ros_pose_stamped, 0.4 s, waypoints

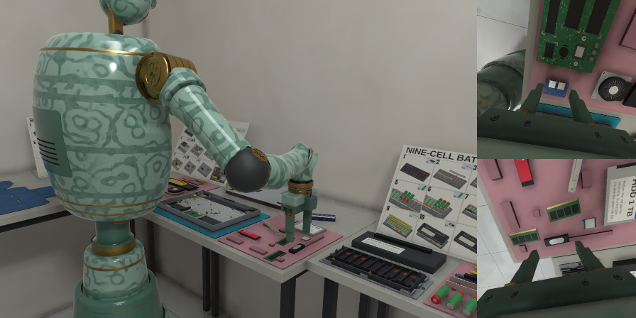R 326 -435 58, 0 0 -100, 100 5 0, 71. L 276 211 50, 1 0 -100, 100 0 1, 51. Base. Camera -538 -1045 506, 70 68 -22, 70 -71 1
right_pose: {position: {x: 0.3259, y: -0.4350, z: 0.0580}, orientation: {x: 0.690, y: 0.724, z: 0.000, w: 0.003}}
right_gripper: {position: 0.0708}
left_pose: {position: {x: 0.2763, y: 0.2107, z: 0.0500}, orientation: {x: 0.707, y: 0.707, z: 0.001, w: 0.003}}
left_gripper: {position: 0.0507}
base: {forward: 0.0000, left: 0.0000, turn_left: 0.000}

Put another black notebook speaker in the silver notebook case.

right_pose: {position: {x: 0.3272, y: -0.4392, z: 0.0480}, orientation: {x: 0.689, y: 0.725, z: -0.002, w: 0.005}}
left_pose: {position: {x: 0.2756, y: 0.2102, z: 0.0499}, orientation: {x: 0.707, y: 0.707, z: 0.001, w: 0.003}}
base: {forward: 0.0003, left: -0.0003, turn_left: 0.000}
